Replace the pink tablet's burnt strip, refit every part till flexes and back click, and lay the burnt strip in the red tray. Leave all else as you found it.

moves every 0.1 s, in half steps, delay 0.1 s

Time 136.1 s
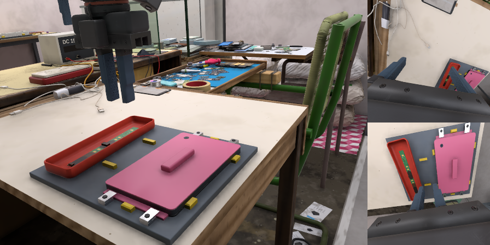C522 R471536363500600500587500450022e584491307 L440509435500600500588500452110e328473379

done
